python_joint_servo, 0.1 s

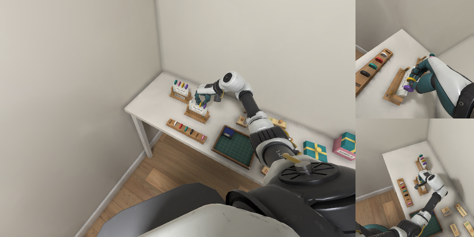R joints 27 34 54 -113 65 113, 542 -358 120, 6 4 -100, 80 60 7, 4, tips 15 36 124, 24 55 125, 5 55 126, -10 43 56, -22 42 51. Torso joints 442. Head -22 54. Camera 60 -32 756, 55 -22 -81, -37 -93 0
arm.servo_j([0.463, 0.597, 0.935, -1.967, 1.130, 1.980])
arm.gripper.move(0.004)
arm.move_thumb(0.015, 0.036, 0.124)
arm.move_index(0.024, 0.055, 0.125)
arm.move_middle(0.005, 0.055, 0.126)
arm.move_ring(-0.010, 0.043, 0.056)
arm.move_little(-0.022, 0.042, 0.051)
torso.move(0.442)
head.move(-0.381, 0.937)

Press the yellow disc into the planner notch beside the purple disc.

arm.servo_j([0.466, 0.595, 0.933, -1.969, 1.132, 1.981])
arm.gripper.move(0.010)
arm.move_thumb(0.015, 0.033, 0.124)
arm.move_index(0.024, 0.058, 0.125)
arm.move_middle(0.005, 0.059, 0.126)
arm.move_ring(-0.010, 0.043, 0.055)
arm.move_little(-0.021, 0.041, 0.052)
